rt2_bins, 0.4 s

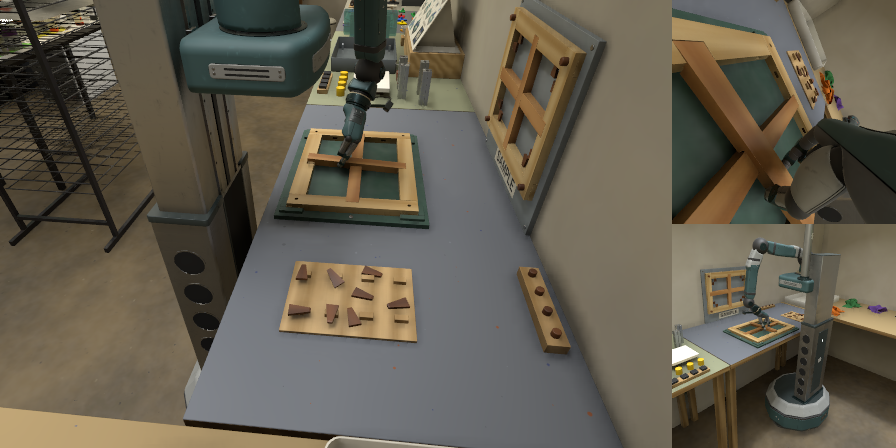R 167 258 838, -36 -2 -93, 3 -100 1, 12, tips 15 30 124, 15 67 125, 7 45 62. Base. Camera 249 -693 1366, -8 78 -62, 99 11 1

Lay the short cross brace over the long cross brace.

0 129 129 124 128 129 128 255 128 128 128 128 128 128 128 128 128 128 128 128
